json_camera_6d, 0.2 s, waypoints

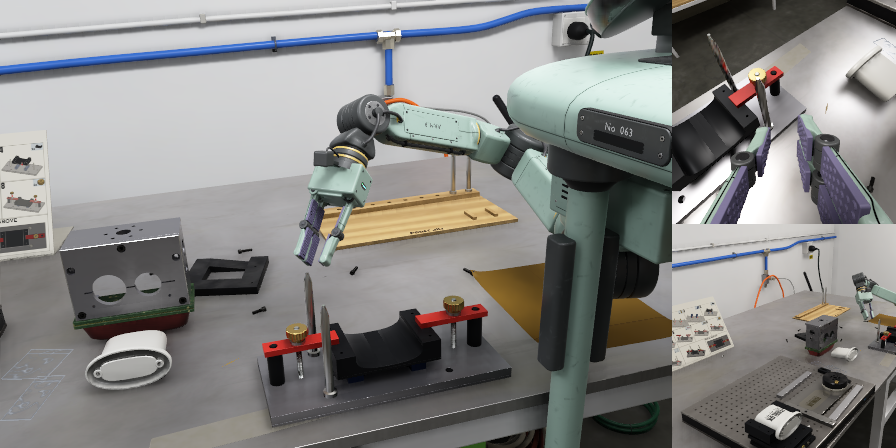R -30 43 938, -31 90 -32, -87 -13 48, 26. Base. Camera 516, -6 -94 -35
{"arm": {"position": [-0.030, 0.043, 0.938], "rotation": [-0.391, -0.428, -0.815, -0.867, -0.125, 0.482], "gripper": 0.026}, "base": [0.000, 0.000, 0.000]}

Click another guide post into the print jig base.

{"arm": {"position": [-0.011, 0.026, 0.973], "rotation": [-0.559, -0.464, -0.687, -0.678, -0.219, 0.701], "gripper": 0.026}, "base": [0.000, 0.000, 0.000]}
